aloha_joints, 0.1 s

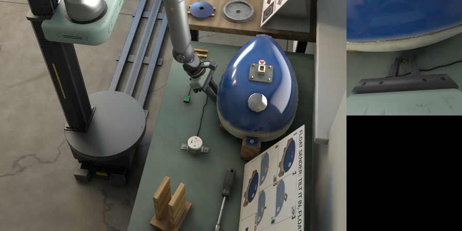R joints 18 57 -3 114 -16 -26 9, 569 -176 16, 56 -11 -82, -19 -98 0, 26. Torso joints 583. Camera 680 -1315 1399, -14 59 -80, 98 19 -4
[0.315, 0.994, -0.051, 1.991, -0.280, -0.458, 0.155, 0.24, 0.583]

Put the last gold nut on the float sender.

[0.315, 0.997, -0.051, 1.989, -0.281, -0.459, 0.154, 0.24, 0.582]
